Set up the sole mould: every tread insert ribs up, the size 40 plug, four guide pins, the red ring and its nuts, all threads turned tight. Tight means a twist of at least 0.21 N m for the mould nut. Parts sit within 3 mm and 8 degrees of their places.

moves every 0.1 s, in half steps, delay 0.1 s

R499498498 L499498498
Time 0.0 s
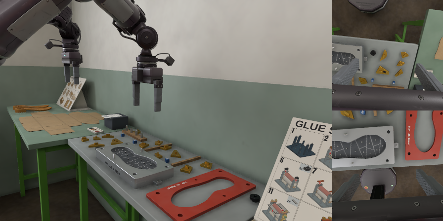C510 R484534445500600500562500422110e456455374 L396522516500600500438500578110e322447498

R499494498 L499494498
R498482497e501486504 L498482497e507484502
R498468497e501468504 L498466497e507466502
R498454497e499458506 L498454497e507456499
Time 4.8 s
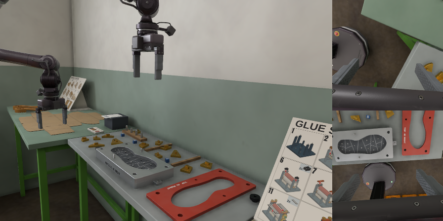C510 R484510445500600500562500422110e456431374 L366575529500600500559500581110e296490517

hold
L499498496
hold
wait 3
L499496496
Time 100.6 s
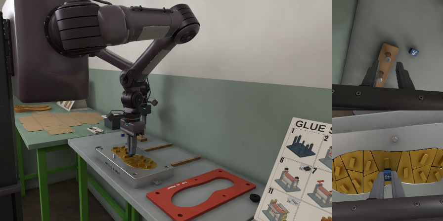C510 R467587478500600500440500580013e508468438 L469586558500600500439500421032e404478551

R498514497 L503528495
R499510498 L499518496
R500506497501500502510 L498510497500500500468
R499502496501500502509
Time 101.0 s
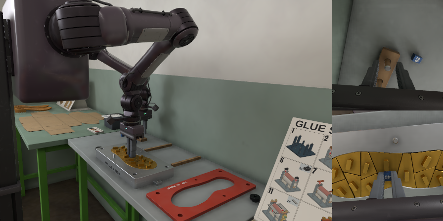C510 R467590478500600499439501579013e507471440 L469592558500600500439500421032e407481551

L500500497
hold
hold
R499502498
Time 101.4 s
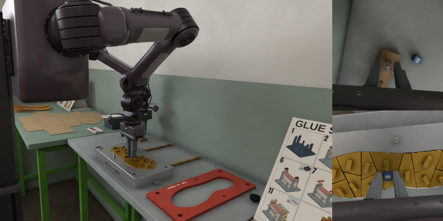C510 R467590478500600500439500579021e507471439 L470592558500600500439500421017e407482550

hold
hold
R499498498 L500492497
R499490498 L500480497
R502482493502504499500 L498470494
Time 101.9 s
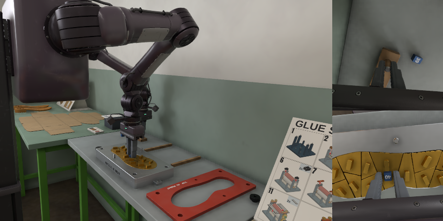C510 R467590478500600500439500579022e507471439 L470592558500600500439500421011e407482550

R508476481502514499500 L494466482
R518474465500528500500 L488468466
R533476446500546500500 L485472446
R549480426500564500526e548488422 L477476426
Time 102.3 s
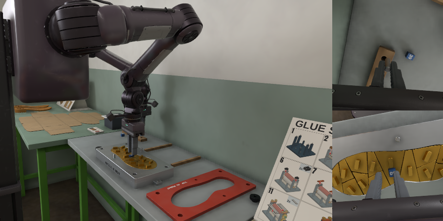C510 R469585475500600500449500586022e511468435 L468585555500600500439500421011e404478551

R559482407500580500500e550490402 L474480409
R565484398500590500500e550494379 L471482398
R567486394500594500500e540498367 L468486395
R567490394498594501500e527502356 L469490402
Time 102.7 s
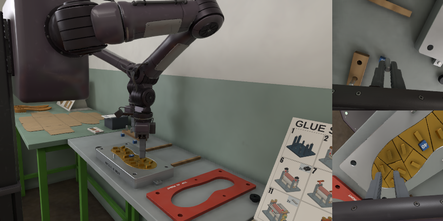C510 R482581456500600500505500600022e522466412 L463581536500600500439500421011e399476552

R565492395498592501500e510504355 L474494416
R566492397499592498500 L480496436
R566492397499592498500 L485498458
R561496403500586500500 L491498476
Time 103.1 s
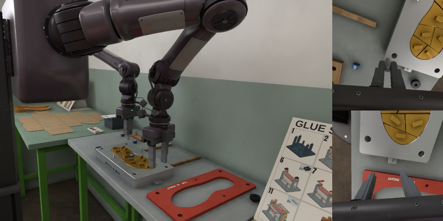C510 R497579433500600500570500572048e524467378 L457579518500600500439500421011e401477552

R550498418500576500500e450548369 L495498491
R539498436497558500500e454550404
R526498456497538500500e466534440
R514498476499520498500e480516472
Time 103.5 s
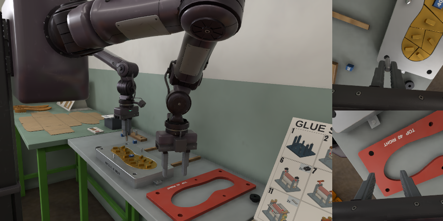C510 R508578414499600501598501522048e513476348 L456579514500600500439500421011e402477552

R505498491499508498500e496504495
Re502500503
hold
hold
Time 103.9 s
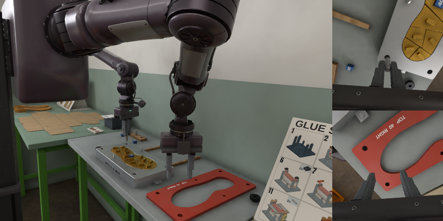C510 R511578411500600500599500513048e510478344 L456579515500600500439500421011e402477552

hold
hold
R497498502 L496500501
hold
R497498502
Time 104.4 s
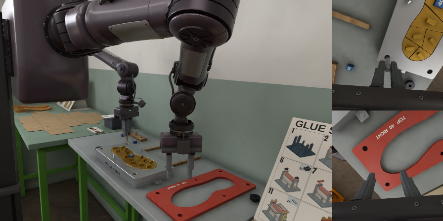C510 R510578411500600500599500513048e511478344 L456579515500600500439500421011e402477552

hold
hold
L498506501
L498514501
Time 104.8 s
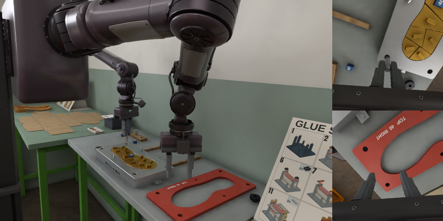C510 R510578412500600500599500513048e511478345 L456580515500600500439500421011e401477552

L498522501
L498524501
L497524500
L497520500
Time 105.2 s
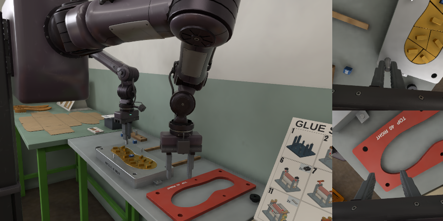C510 R510578412500600500599500513048e511478345 L456585515500600500439500421011e402480552

L497516500
L497510500500502500513
hold
hold
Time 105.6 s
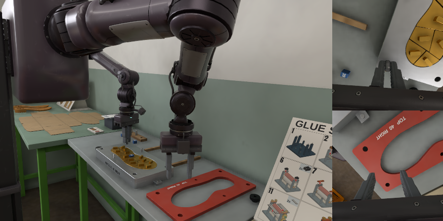C510 R510578412500600500599500513048e511478345 L456588515500600500438500421011e403482552

hold
L498502501
hold
L497496500
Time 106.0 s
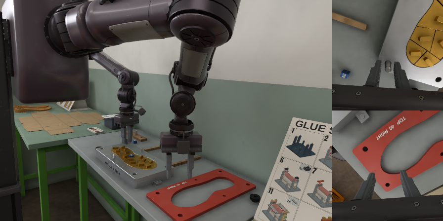C510 R510578412500600500599500513048e511478345 L457588515500600500438500421024e403482551

L497484500
L498474501
L497468510
L497466522
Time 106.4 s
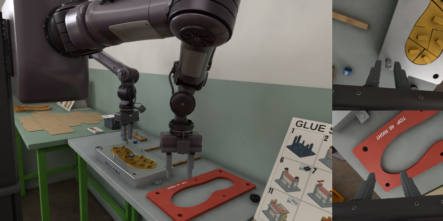C510 R510578412500600500599500513048e511478345 L457584516500600500438500421024e403480552

L498472545
L496480567500500500508
L497484589e468480505
L497490602
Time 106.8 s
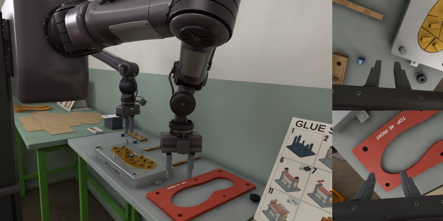C510 R510578412500600500599500513048e511478345 L457579527500600500438500421024e397477553

L500494607
L499498608
L497500606
L498504604
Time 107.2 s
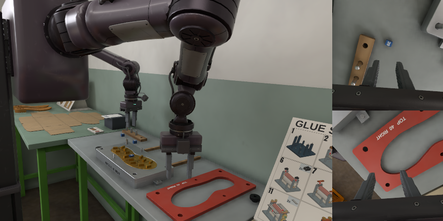C510 R510578412500600500599500513048e511478345 L457578551500600499438499421032e391475554

L496506592
L498504575
L500502551
L498502530
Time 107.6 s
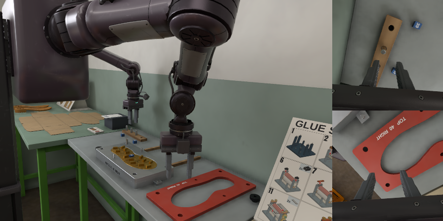C510 R510578412500600500599500513048e511478345 L457579570500600499438499421032e392476554

L497502512
hold
hold
L507510489
